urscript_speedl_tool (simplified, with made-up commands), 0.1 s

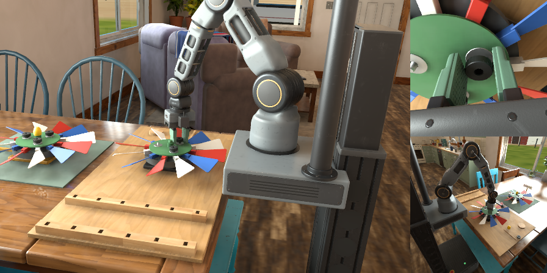R -71 499 1307, -1 100 0, 91 1 41, 32. Base. Camera 1353, 1 35 94, 100 -4 0

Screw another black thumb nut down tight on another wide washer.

speedl(in_tool([0.000, 0.000, 0.000, 0.00, 0.00, 0.00]), a=5)
rq_move(255)
set_base([0.000, 0.000, 0.00])
